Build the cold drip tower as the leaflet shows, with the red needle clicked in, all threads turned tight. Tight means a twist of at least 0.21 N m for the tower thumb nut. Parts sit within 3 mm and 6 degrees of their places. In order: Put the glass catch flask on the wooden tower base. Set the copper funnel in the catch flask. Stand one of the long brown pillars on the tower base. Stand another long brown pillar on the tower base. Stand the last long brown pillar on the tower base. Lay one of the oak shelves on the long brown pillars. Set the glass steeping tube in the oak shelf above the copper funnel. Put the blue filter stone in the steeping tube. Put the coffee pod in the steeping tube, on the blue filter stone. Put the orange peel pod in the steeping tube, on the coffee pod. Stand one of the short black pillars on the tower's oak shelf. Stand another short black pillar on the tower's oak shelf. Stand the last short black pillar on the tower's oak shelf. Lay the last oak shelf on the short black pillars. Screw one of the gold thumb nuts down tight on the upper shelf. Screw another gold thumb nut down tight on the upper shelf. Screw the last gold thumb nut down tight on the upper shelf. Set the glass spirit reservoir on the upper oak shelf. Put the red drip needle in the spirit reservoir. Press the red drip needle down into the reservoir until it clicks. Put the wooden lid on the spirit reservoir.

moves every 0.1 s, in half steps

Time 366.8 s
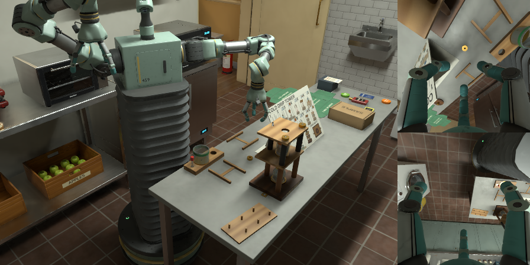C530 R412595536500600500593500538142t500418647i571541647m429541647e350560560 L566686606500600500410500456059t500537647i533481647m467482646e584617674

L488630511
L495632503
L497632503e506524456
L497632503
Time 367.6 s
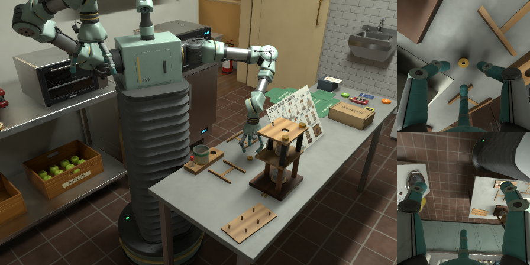C530 R412595536500600500593500538142t500418647i571541647m429541647e350560560 L565730607500600500411500454059t500537647i533481647m467482646e585628660

L499566502
L497534500
L497512500
hold
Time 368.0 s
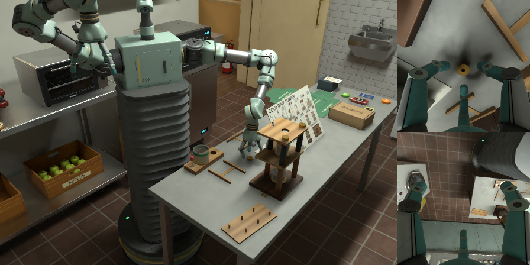C530 R412595536500600500593500538142t500418647i571541647m429541647e350560560 L565737607500600500411500454059t500537647i533481647m467482646e584632657

hold
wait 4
L500498500
hold
hold
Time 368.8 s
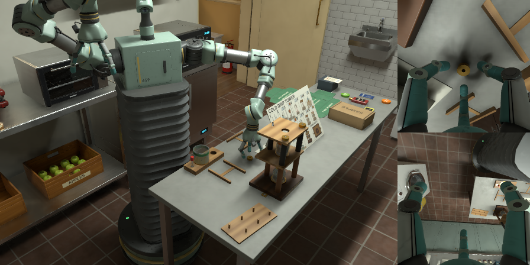C530 R412595536500600500593500538142t500418647i571541647m429541647e350560560 L565737607500600500411500454059t500537647i533481647m467482646e584632657

hold
L500504503t500496500i497502500m504501500
L500514506t500495500i496503500m504502500
L500522506t500495500i496503500m504502500
L499524504t500495500i496503500m504502500
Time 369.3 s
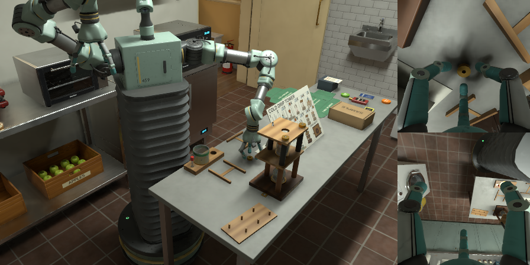C530 R412595536500600500593500538142t500418647i571541647m429541647e350560560 L565739607500600500411500454051t500533647i529483647m471483646e584633656

L499522502t500495500i496502500m504502500
L497516500t500495500i496502500m504502500
L499510502t500495500i496502500m504502500
L499502502t500495500i496502500m504502500
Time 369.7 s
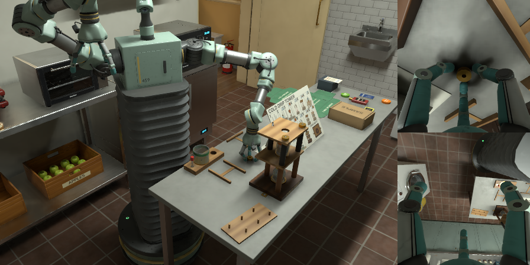C530 R412595536500600500593500538142t500418647i571541647m429541647e350560560 L565743607500600500411500454040t500527647i525486647m475486646e584635655

Lt500495500i496502500m504502500
Lt500495500i496502500m504502500
Lt500495500i496502500m504502500
Lt500495500i496502500m504503500
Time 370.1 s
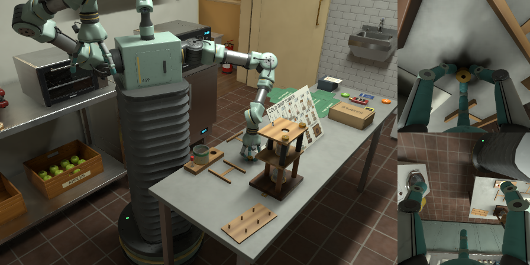C530 R412595536500600500593500538142t500418647i571541647m429541647e350560560 L565743607500600500411500454029t500520647i520488647m480488646e584635655

Lt500495500i496503500m504503500
Lt500501500i498501500m499500500
Lt500489495i487508493m513508493
L499496502t500478488i474515483m526516483
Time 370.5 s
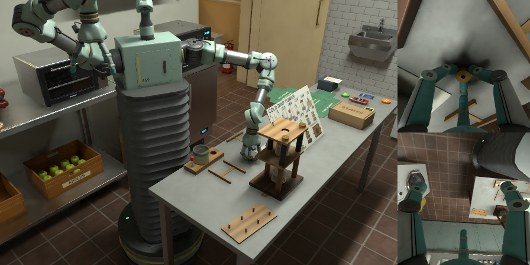C530 R412595536500600500593500538142t500418647i571541647m429541647e350560560 L565743607500600500411500454024t500518647i518490646m482489646e584635655

L499480502t500471482i466520474m535520474
L499458502i467519475
L499428502m533520475
L499404502e506454534
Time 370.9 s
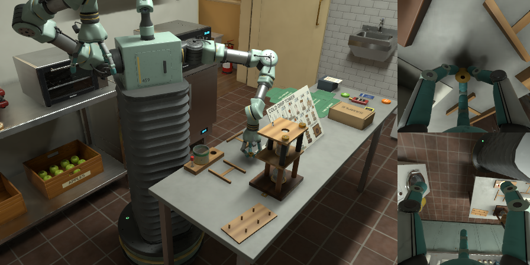C530 R412595536500600500593500538142t500418647i571541647m429541647e350560560 L565735607500600500411500454022t500517646i517490646m483489646e584632657

L497386500
L497376500
L497374503
L499372502
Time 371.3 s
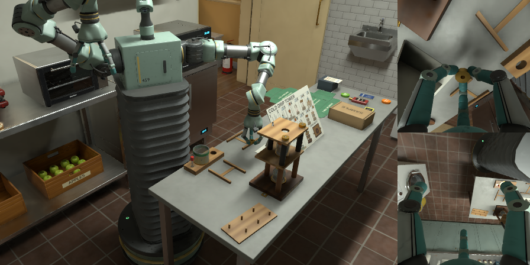C530 R412595536500600500593500538142t500418647i571541647m429541647e350560560 L565715607500600500411500454022t500517646i517490646m483489646e585624666

L499372502
L499372502
L499376502
L497382500
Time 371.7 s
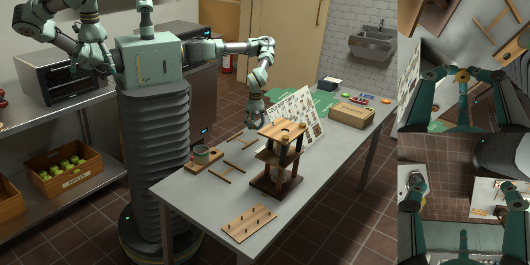C530 R412595536500600500593500538142t500418647i571541647m429541647e350560560 L566694607500600499411500454022t500517646i517490646m483489646e584619673

L497398500
L496418502
L497448503
hold
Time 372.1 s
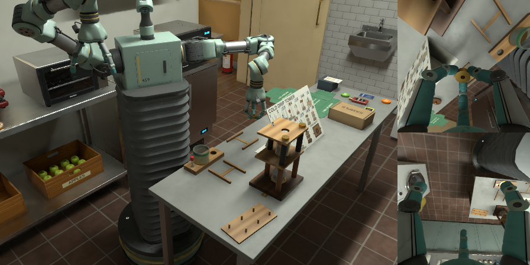C530 R412595536500600500593500538142t500418647i571541647m429541647e350560560 L565682607500600500411500454022t500517646i517490646m483489646e583617676

hold
hold
hold
L500492494500480500500i467518475m532522475
L503484487500458500500
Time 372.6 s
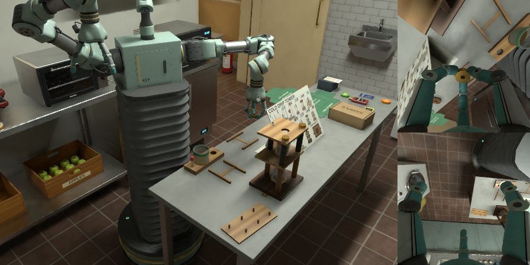C530 R412595536500600500593500538142t500418647i571541647m429541647e350560560 L566682607500600500412500452022t500517646i517490646m483489646e583617675

L507474480500428500500
L511468472500408500500e503484471
L510464469500392500500e504480464
L511462465500386500500
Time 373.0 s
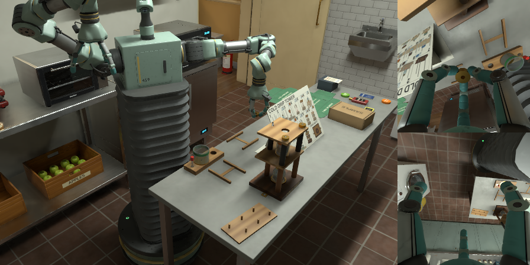C530 R412595536500600500593500538142t500418647i571541647m429541647e350560560 L567677603500600500444500417022t500517646i516489646m482490646e584615671

L510460467500384500500
L510460467501384498500
L512460468501384498500
L511460465501382498500
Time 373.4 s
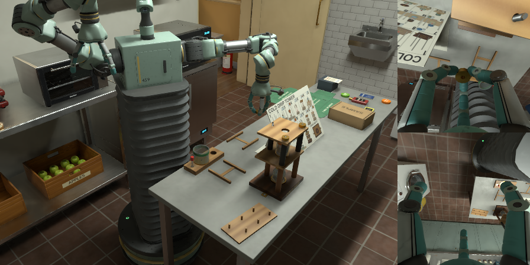C530 R412595536500600500593500538142t500418647i571541647m429541647e350560559 L570671597500600500507500400022t500517646i516489646m482490646e585613666

L511462465500382500500i468519475m533520475
L511464465500382500500
L513466464500384500500e500484460
L514468462500384500500
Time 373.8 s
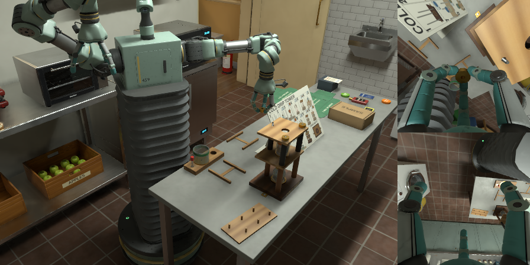C530 R412595536500600500593500538142t500418647i571541647m429541647e350560559 L572666591499600500569501427022t500517646i517489645m482489646e585611660

L514472459501384498500
L515476458501382498500
L515482455501382498500
L515484455500382500500
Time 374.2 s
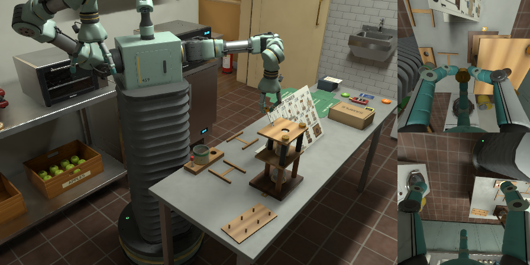C530 R412595536500600500593500538142t500418647i571541647m429541647e350560560 L575662584499600501599501487022t500517646i517489645m482489646e585610653

L515486455500384500500
L516486456501384498500
L516488456501384498500
L514490456501390498500
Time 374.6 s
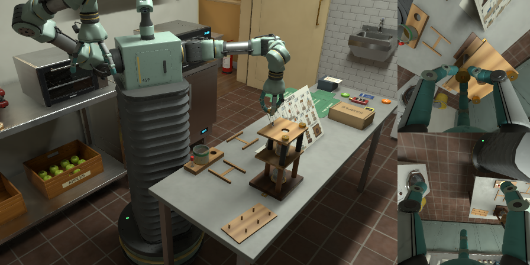C530 R412595536500600500593500538142t500418647i571541647m429541647e350560560 L578660576499600501586500551022t500517646i517489645m482489646e584610645

L511508465498410499500
L508524475498436499500
L505526488498464499500
L501514496
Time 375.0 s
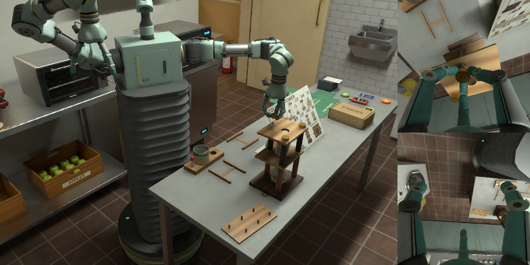C530 R412595536500600500593500538142t500418647i571541647m429541647e350560560 L580663570499600501557500582022t500517646i517489645m482489646e584613640

L499504502500494500500
hold
hold
hold
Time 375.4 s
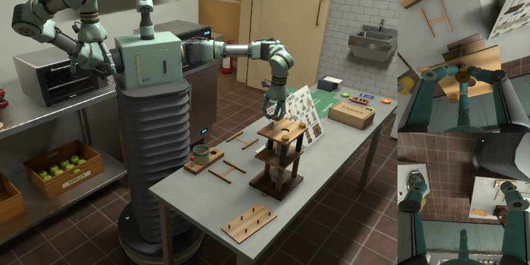C530 R412595536500600500593500538142t500418647i571541647m429541647e350560560 L580664570499600501554500584022t500517646i517489645m482489646e584613640

L495508503t500474484i468520475m534519474
L493518505498500499500
L495524506
L496524505
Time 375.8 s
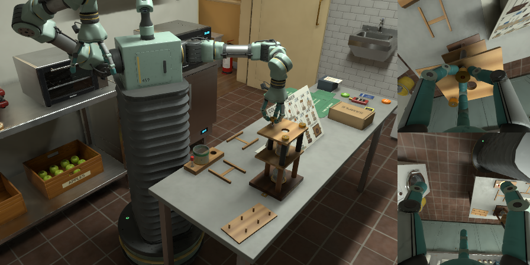C530 R412595536500600500593500538142t500418647i571541647m429541647e350560560 L580667571500600500554500584022t500517646i518491646m483488646e584615641

L497522503m532521475
L499520502
L496514502
hold
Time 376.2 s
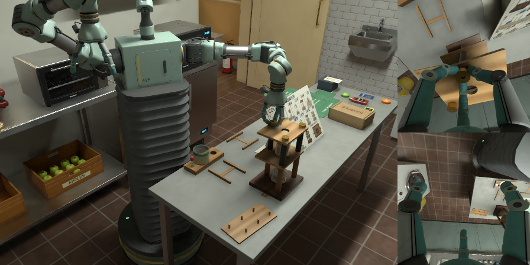C530 R412595536500600500593500538142t500418647i571541647m429541647e350560560 L580671571500600500554500584022t500517646i517490645m483489645e584617641

L497500503
hold
hold
L497500503500522500500t500475485i469517477m530520477e498492493
L497500503500548500500t500476486i470516478m529520478
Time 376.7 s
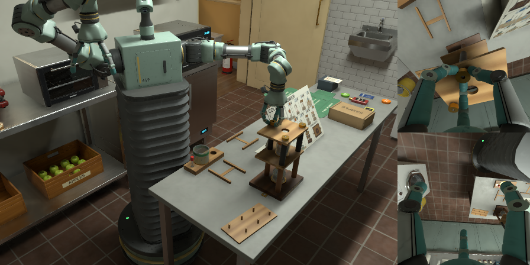C530 R412595536500600500593500538142t500418647i571541647m429541647e350560560 L580671571500600500559500581022t500517646i517490645m482489646e584616641

L499500502500584500500t500477487i471516480m529519480
L499500502500612500500i472517481m529517480
L500500500500630500500t500478488i474517482
L500500500500638500500
